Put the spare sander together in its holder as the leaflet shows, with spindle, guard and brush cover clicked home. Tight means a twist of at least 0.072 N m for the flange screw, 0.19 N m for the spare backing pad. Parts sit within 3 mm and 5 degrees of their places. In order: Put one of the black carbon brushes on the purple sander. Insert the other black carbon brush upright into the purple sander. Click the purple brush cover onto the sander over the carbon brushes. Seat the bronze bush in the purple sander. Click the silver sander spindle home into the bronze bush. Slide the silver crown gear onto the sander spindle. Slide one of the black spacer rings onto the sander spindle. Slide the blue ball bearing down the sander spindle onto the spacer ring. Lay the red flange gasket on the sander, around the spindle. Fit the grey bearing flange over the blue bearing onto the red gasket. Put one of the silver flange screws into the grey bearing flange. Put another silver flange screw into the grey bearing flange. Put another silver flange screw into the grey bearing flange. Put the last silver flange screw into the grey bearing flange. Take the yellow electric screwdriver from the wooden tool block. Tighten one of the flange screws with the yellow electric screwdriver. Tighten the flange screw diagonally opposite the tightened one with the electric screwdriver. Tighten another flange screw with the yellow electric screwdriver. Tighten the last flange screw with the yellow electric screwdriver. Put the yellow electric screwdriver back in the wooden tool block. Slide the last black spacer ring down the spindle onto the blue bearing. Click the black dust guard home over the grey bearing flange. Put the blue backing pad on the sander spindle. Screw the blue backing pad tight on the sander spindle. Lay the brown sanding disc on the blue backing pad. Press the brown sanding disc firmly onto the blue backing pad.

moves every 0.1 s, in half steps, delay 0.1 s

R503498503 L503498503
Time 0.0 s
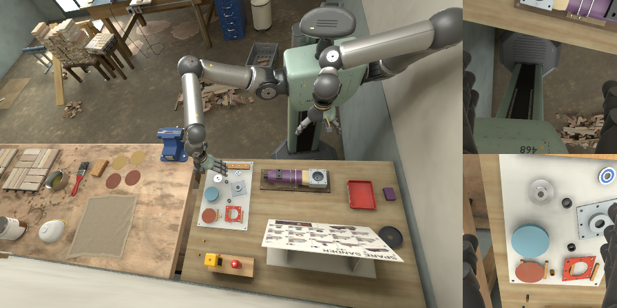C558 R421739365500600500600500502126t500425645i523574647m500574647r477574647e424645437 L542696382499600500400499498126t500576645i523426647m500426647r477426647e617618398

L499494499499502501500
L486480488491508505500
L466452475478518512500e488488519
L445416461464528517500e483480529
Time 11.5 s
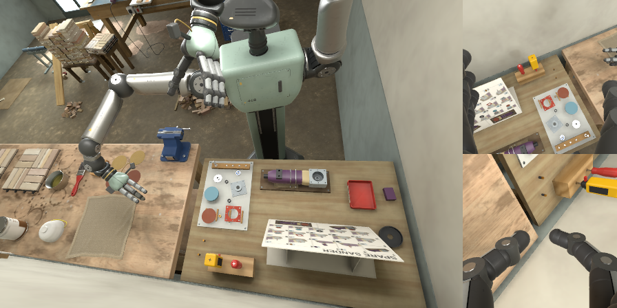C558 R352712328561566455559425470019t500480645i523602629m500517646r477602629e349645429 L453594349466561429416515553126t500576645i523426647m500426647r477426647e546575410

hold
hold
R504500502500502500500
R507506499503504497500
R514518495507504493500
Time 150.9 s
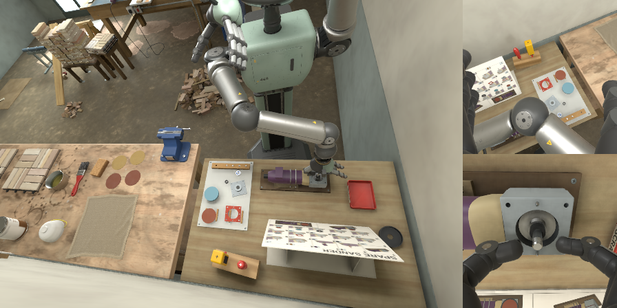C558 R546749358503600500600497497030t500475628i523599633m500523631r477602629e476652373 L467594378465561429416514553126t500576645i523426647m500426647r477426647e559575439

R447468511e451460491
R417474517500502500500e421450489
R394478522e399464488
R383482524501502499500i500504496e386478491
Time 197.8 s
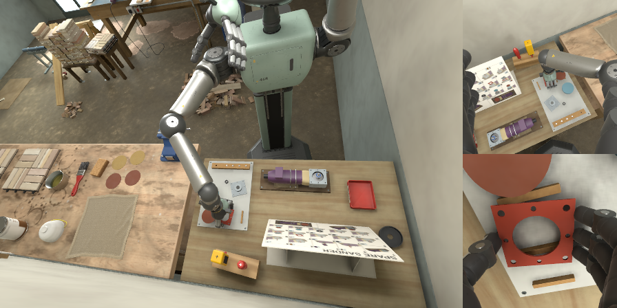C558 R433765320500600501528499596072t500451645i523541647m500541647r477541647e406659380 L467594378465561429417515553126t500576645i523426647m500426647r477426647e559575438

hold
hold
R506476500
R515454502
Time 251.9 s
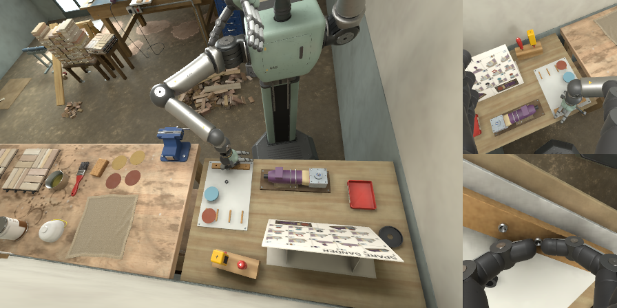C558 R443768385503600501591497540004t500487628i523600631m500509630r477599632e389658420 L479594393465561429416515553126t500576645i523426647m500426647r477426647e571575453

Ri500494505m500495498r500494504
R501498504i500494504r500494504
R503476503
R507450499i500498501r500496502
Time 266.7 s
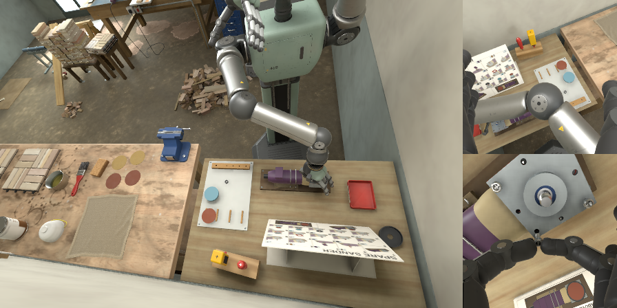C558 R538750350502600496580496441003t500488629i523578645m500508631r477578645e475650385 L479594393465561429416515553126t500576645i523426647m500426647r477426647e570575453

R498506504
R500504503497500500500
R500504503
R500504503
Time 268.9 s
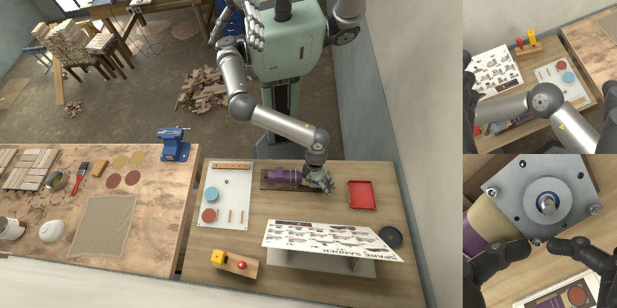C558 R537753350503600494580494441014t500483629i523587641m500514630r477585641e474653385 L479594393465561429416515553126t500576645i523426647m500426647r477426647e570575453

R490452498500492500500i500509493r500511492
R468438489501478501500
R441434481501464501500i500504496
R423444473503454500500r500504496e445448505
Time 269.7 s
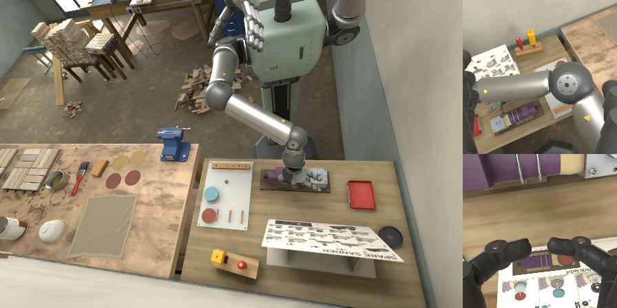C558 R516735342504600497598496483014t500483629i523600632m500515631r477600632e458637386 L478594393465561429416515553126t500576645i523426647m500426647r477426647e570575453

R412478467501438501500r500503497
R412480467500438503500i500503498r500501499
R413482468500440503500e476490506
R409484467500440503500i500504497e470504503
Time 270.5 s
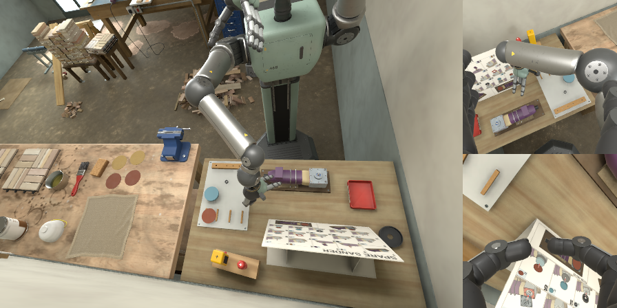C558 R475727325502600501574498567014t500483629i523601631m500515631r477603629e442632390 L478594393465561429416515553126t500576645i523426647m500426647r477426647e570575453

R461498487499482501500
R480498494e500510497
R494498500e502512496
hold
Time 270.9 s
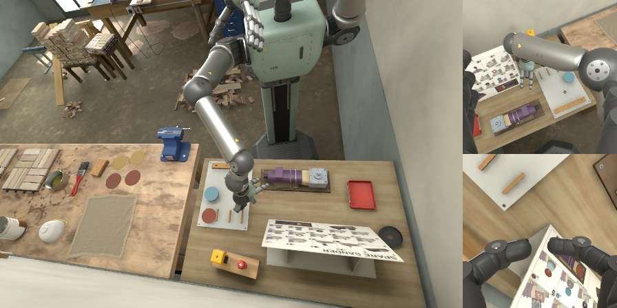C558 R467727322501600501566498575014t500483629i523601631m500515631r477603629e440633390 L478594393465561429416515553126t500576645i523426647m500426647r477426647e571575453

hold
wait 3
R504498504
hold
hold
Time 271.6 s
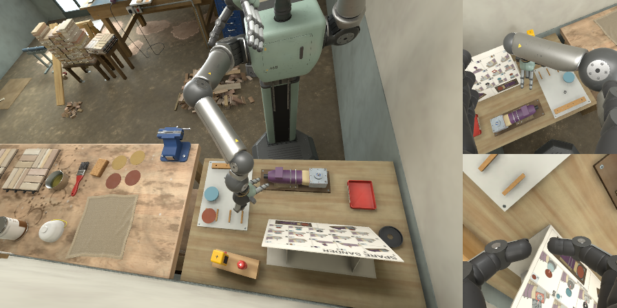C558 R467727323501600501566499575014t500483629i523601631m500515631r477603629e439633390 L478594393465561429416515553126t500576645i523426647m500426647r477426647e570575453

R500498503
hold
R503494503 L503494503
R503480503e509486497 L503482503e500484497
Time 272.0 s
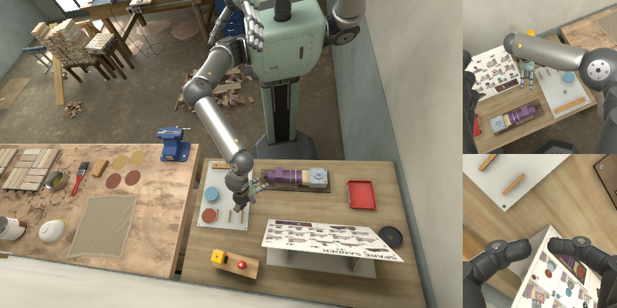C558 R467727323501600501566499575014t500483629i523601631m500515631r477603629e439633390 L478594393465561429416515553126t500576645i523426647m500426647r477426647e570575453

R503464503e507468496 L504464504e500466497
R503452503e506460497 L503452506e499458499
R501446504e507458499 L503446506e496458501
R501448504e507460499 L503450503e496460498
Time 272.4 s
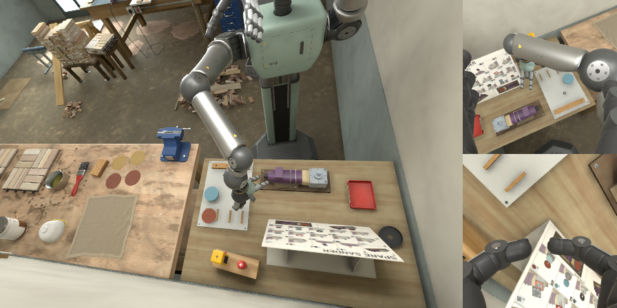C558 R467719323501600501566499575014t500483629i523601631m500515631r477603629e439627390 L478585393465561429416515553126t500576645i523426647m500426647r477426647e570569454

R501458504e507464496 L503458503e500462494
R503468503e507468496 L503468503e503462492
R501480501e506478495 L504480502e506470489
hold
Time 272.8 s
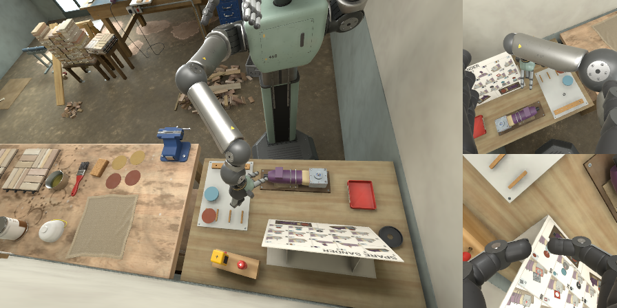C558 R467711323501600501566499575014t500483629i523601631m500515631r477603629e439618390 L478577393465561429416515553126t500576645i523426647m500426647r477426647e570560454

R503498503
hold
hold
L503498506
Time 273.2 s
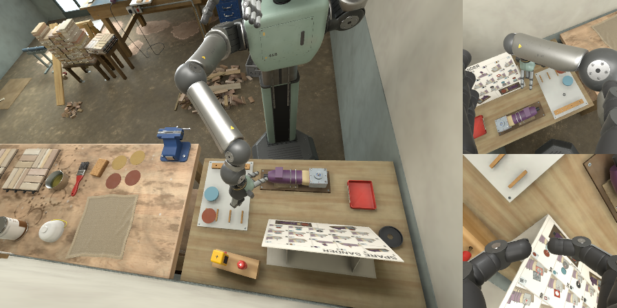C558 R467711322501600501566499575014t500483629i523601631m500515631r477603629e439617390 L478577392465561429416515553126t500576645i523426647m500426647r477426647e571558453

B503499500
B511498500
B521497500
B531495500
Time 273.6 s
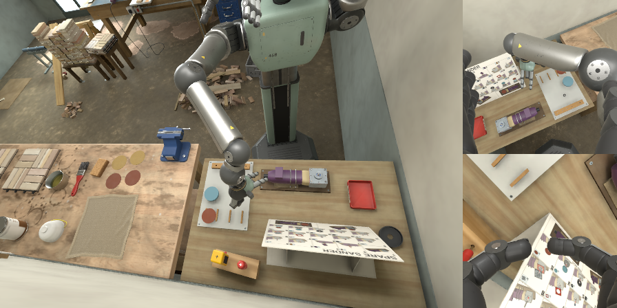C558 R467710321501600500566499575014t500483629i523601631m500515631r477603629e439617388 L478576392465560428416515553126t500576645i523426647m500426647r477426647e570558452

B539493500
B545492500
B547492500
B549492500
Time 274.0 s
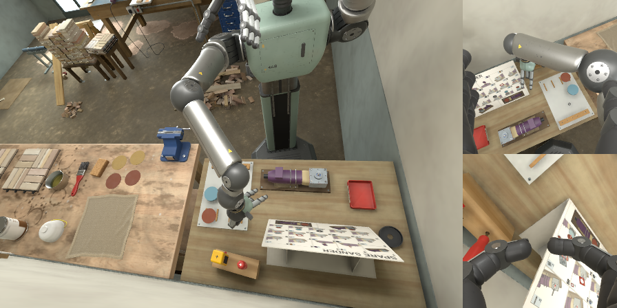C558 R465711301501600501566499575014t500483629i523601631m500515631r477603629e438617372 L476577371465561429416514553126t500576645i523426647m500426647r477426647e569558435

B546492499
B540493499
B533495500
B526496500
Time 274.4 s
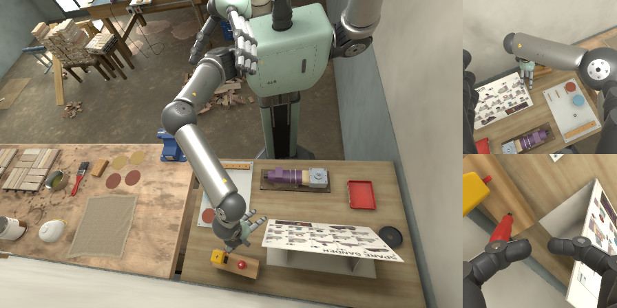C558 R463711284501600501566498575014t500483629i523601631m500515631r477603629e435616352 L474577354465561429417514553126t500576645i523426647m500426647r477426647e566558416

B516497500
hold
hold
hold
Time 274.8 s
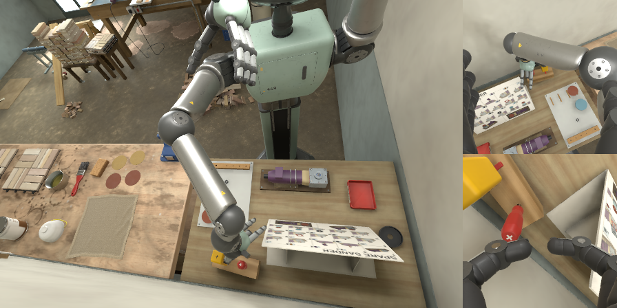C558 R462711277501600501566498575014t500483629i523601631m500515631r477603629e434616344 L474577346465561429417515553126t500576645i523426647m500426647r477426647e566558408

hold
hold
hold
hold
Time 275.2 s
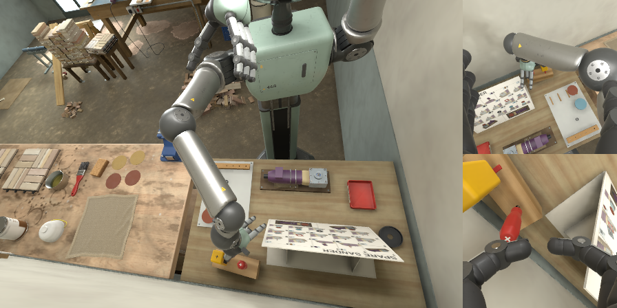C558 R462710278501600501566499575014t500483629i523601631m500515631r477603629e434617345 L474577348465561429416515553126t500576645i523426647m500426647r477426647e566558408

hold
hold
hold
R489484500500492500500
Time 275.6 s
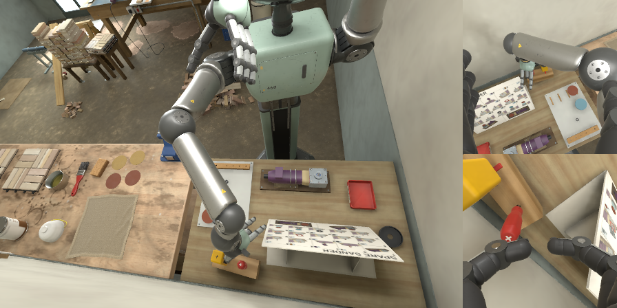C558 R462711277501600501566499575014t500483629i523601631m500515631r477603629e434616344 L473577347465561429417515553126t500576645i523426647m500426647r477426647e566558408

R469476490500480500500 L503500500
R447476484499466501500
R430484480499456501500e497502500
R426488479499454501500e499514496
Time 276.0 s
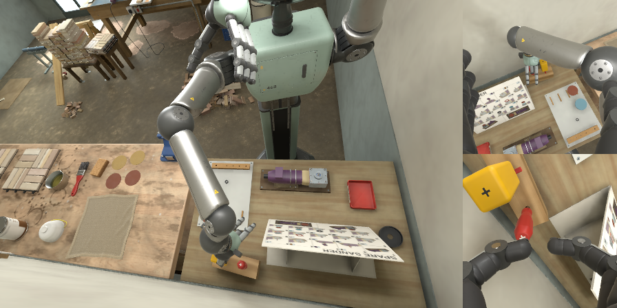C558 R453707274501600500551499586014t500483629i523601631m500515631r477603629e434614345 L474577347465561429416515553126t500576645i523426647m500426647r477426647e566558408

R433494483499458501500e499522493
R450498487499470501500e502522493
R465502492499482501500e506520492
R485502498 L506498503
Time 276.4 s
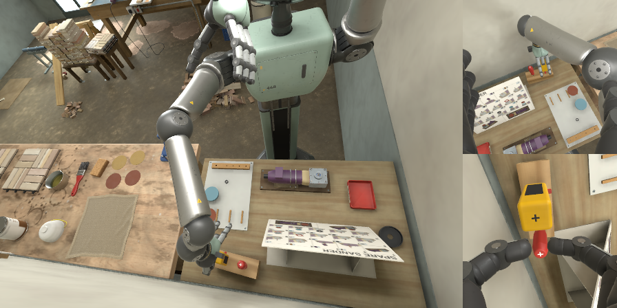C558 R440706270501600500527500596014t500483629i523601631m500515631r477603629e432617345 L473577347465561429417515553126t500576645i523426647m500426647r477426647e566558408

hold
R501498504
hold
hold
hold
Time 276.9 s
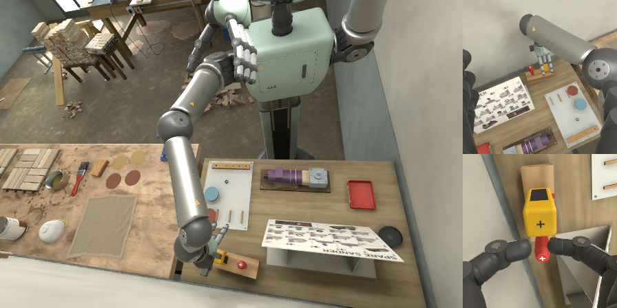C558 R438706269500600499525500597014t500483629i523601631m500515631r477603629e432618345 L474577347465561429416515553126t500576645i523426647m500426647r477426647e566558408

Rt500498503i500502499m500503503r500498502
Rt500486513i500495504m500515512r500492507
R503496503500498500500t500468518i500486510m500536518r500482513
Rt500453515i500477514m500548514r500479514
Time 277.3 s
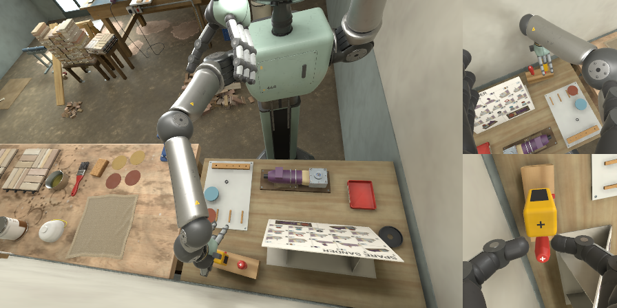C558 R438706269500600499525500597028t500477636i523599632m500522638r477599632e432618345 L473577347465561429416515553126t500576645i523426647m500426647r477426647e566558408

Rt500455507i500477512m500544505r500481511
Rr500485507
Rt500481496i500493503m500514497
Rt500492497
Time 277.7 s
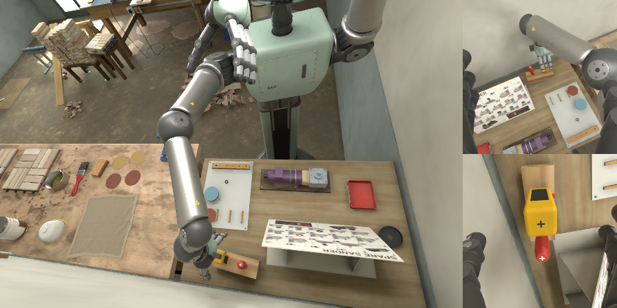C558 R438706269500600500524500597123t500430647i523575646m500570648r477577646e432618345 L473577347465561429416515553126t500576645i523426647m500426647r477426647e566558408

hold
R503502506t500501499i500495501m500497500r500496500
R503508506t500505499i500492500m500493500r500493500
R501514504t500509500i500489500m500490500r500490500
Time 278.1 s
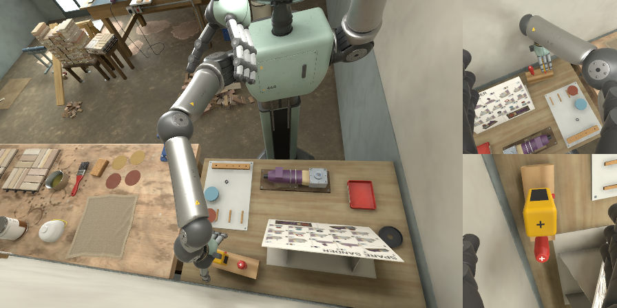C558 R438707270500600500524500597126t500427645i523572647m500572647r477572647e432618345 L474577347465561429416515553126t500576645i523426647m500426647r477426647e566558408

R501520504t500510500i500489500m500489500r500490500
R503524503t500510500i500489500m500489500r500489500
R504524504t500508500i500489500m500489500r500489500
R504522504t500506500i500489500m500489500r500489500
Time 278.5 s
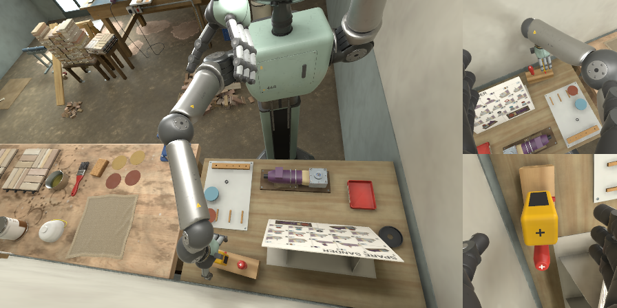C558 R438712270500600500524500597103t500438645i523558647m500559647r477559647e431621344 L473577347465561429416515553126t500576645i523426647m500426647r477426647e566558408

R503524506501502501500t500506500i500489500m500489500r500489500e506530492
R504524504t500507500i500490500m500489500r500489500
R503524503t500508500i500495500m500496500r500496500
R503522503t500509500i500496500m500496500r500496500
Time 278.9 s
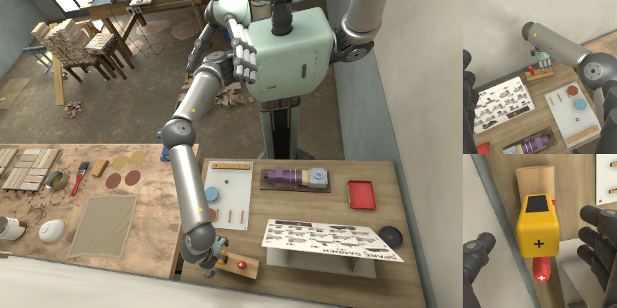C558 R439717270500600500525500597086t500444646i523547647m500547647r477548647e432625343 L473577347465561429417515553126t500576645i523426647m500426647r477426647e566558408

R503524506t500509500r500497500
R503524506t500501500i500497500m500497500
R501524504t500513499i500490499m500490499r500490499
R501524504t500500499i500499500m500499500r500499500
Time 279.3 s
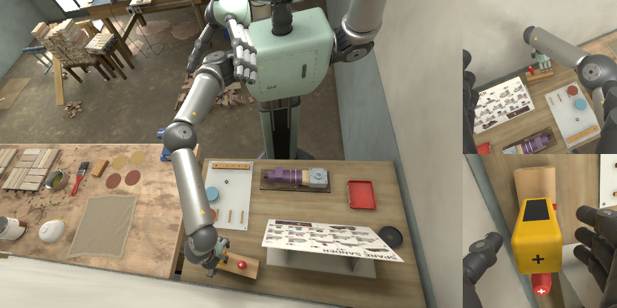C558 R439723270500600500525500597075t500451646i523543647m500543647r477543647e431629342 L473577347465561429416515553126t500576645i523426647m500426647r477426647e566558408

R503522503t500503499e509530495
R503522503e506532495
R501526504
R501522504
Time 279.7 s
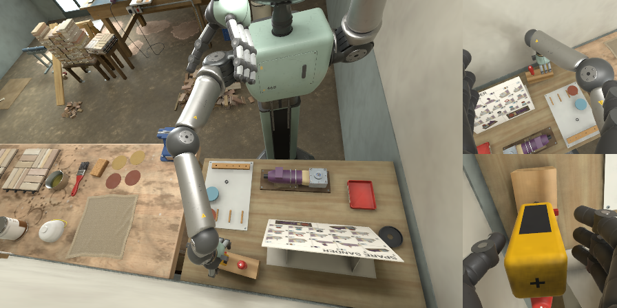C558 R439728270500600500525500597070t500455645i523542647m500542647r477542647e431634342 L474577347465561429416515553126t500576645i523426647m500426647r477426647e566559408

R503520506
R503514503
R503512503
R503510503
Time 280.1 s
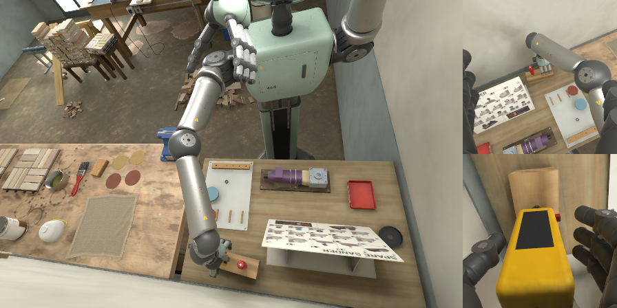C558 R439733270500600500525500597070t500455645i523542647m500543647r477542647e432637341 L473577347465561429416515553126t500576645i523426647m500426647r477426647e566558408

R501506504
R501502504
hold
hold
